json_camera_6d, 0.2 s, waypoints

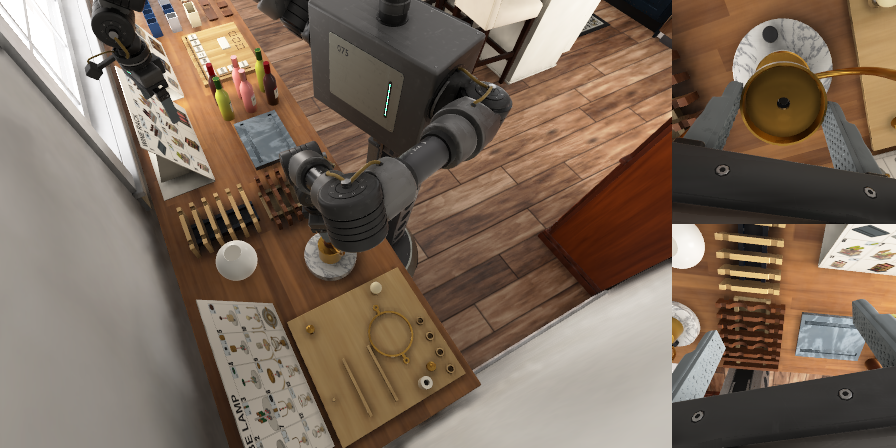R -429 -290 865, 0 49 87, -72 -60 34, 110. L -19 6 992, 21 45 87, -5 89 -45, 68. Base. Camera 1079, 0 -49 -87
{"right": {"position": [-0.429, -0.290, 0.865], "rotation": [-0.690, 0.630, -0.356, -0.723, -0.603, 0.336], "gripper": 0.110}, "left": {"position": [-0.019, 0.006, 0.992], "rotation": [0.977, -0.053, -0.208, -0.048, 0.890, -0.454], "gripper": 0.068}, "base": [0.000, 0.000, 0.000]}

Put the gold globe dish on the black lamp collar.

{"right": {"position": [-0.429, -0.290, 0.864], "rotation": [-0.690, 0.630, -0.356, -0.723, -0.603, 0.336], "gripper": 0.110}, "left": {"position": [-0.018, 0.009, 0.996], "rotation": [0.978, -0.047, -0.205, -0.048, 0.898, -0.437], "gripper": 0.058}, "base": [0.000, 0.000, 0.000]}
